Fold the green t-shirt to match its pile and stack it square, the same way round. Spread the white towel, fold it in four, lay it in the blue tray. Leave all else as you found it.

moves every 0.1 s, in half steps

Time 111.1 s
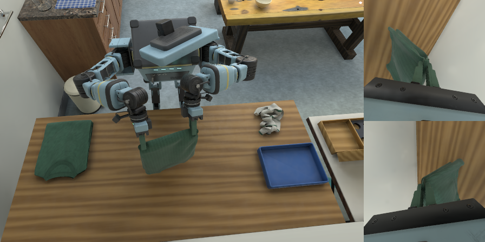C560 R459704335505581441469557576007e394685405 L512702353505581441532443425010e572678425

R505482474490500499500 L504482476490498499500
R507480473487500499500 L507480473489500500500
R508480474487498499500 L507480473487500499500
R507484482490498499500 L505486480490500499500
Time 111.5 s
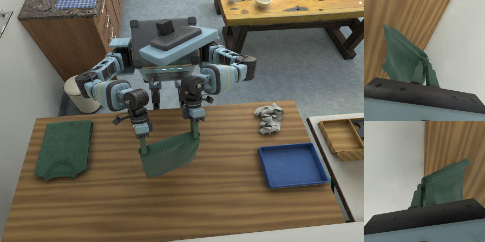C560 R461700329506576435469564571007e397684405 L513698347507575435531436430010e571678424

R503488489494500500500 L501490487494500500500
R500494494
L501498499
hold
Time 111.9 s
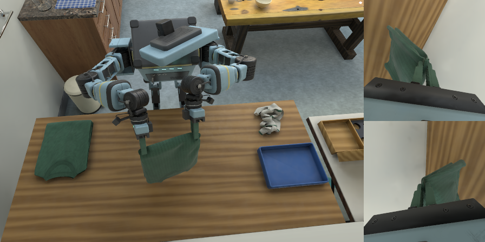C560 R461699328506575434469565570007e397684405 L513697346506574433531435431010e571678424

R500500500499500499500
hold
hold
hold
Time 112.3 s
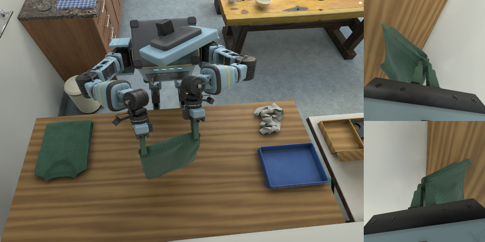C560 R461699328507574433469565569007e397684405 L513697346506574434531435431010e571678424

hold
hold
hold
R500500500 B500498499
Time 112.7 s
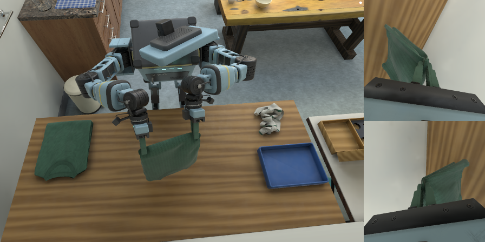C560 R461699328507574433469565569007e397684405 L513697346506574434531435431010e571678424

B500495499
B500492498
B500490497
B501487496
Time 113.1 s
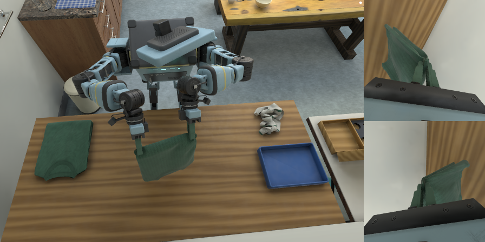C560 R456699328506574433470565570007e393684405 L508697346506574433531435430010e568678424

B501484495
B500482494
B500479494
B501477494
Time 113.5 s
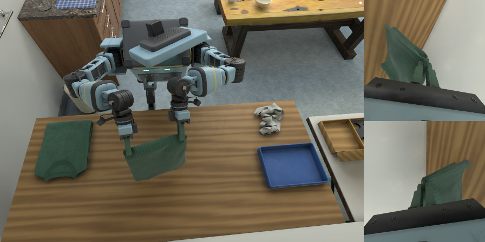C560 R446699327505574433471565570007e384684405 L499697344505574433530435430010e558678421

B501475493
B500473492
B500470491
B501469491
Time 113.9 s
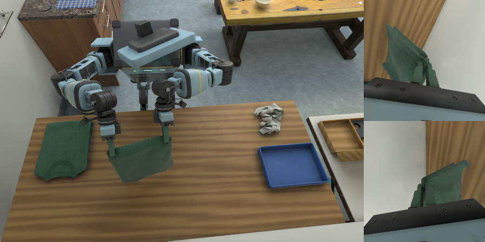C560 R427699327503574433473565571007e370684406 L481697342503574433528435429010e544678418

B501468490
B500466490
B500464490
B501464489
